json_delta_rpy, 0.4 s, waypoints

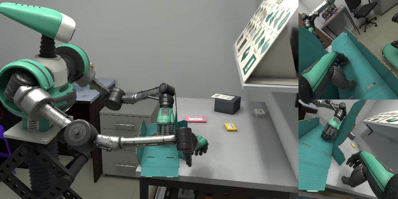R 638 -153 59, 7 34 -94, 20 92 35, 41, tips 15 19 125, 21 75 125, 4 75 125, -12 76 122, -28 77 109. L 495 93 17, -1 -1 -100, -5 100 -1, 63, tips 15 -8 124, 21 -86 125, 4 -86 125, -12 -86 121, -28 -88 109. Base. Camera 667 -1267 636, -16 94 -30, 99 16 -1

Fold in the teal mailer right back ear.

{"right": {"position": {"x": -9.3, "y": 46.5, "z": -18.4}, "rotation": {"roll": -0.4, "pitch": -0.4, "yaw": -0.1}, "thumb": {"thumb_x": 0.1, "thumb_y": -0.3, "thumb_z": 0.2}, "index": {"index_x": 0.0, "index_y": 0.1, "index_z": 0.0}, "middle": {"middle_x": -0.1, "middle_y": -0.4, "middle_z": 0.0}, "ring": {"ring_x": 0.0, "ring_y": -0.6, "ring_z": 0.0}, "little": {"little_x": 0.0, "little_y": 0.2, "little_z": 0.0}}, "left": {"position": {"x": -0.5, "y": 2.4, "z": -9.2}, "rotation": {"roll": 1.1, "pitch": 0.8, "yaw": 0.1}, "grip": 0.64, "thumb": {"thumb_x": -1.0, "thumb_y": -2.1, "thumb_z": 0.1}, "index": {"index_x": 0.0, "index_y": -0.2, "index_z": 0.0}, "middle": {"middle_x": -0.8, "middle_y": 0.6, "middle_z": 1.0}, "ring": {"ring_x": 0.0, "ring_y": 0.1, "ring_z": 0.0}, "little": {"little_x": 0.0, "little_y": 0.1, "little_z": 0.0}}, "base": {"forward": 0.1, "left": 0.1, "turn_left": 0.0}}
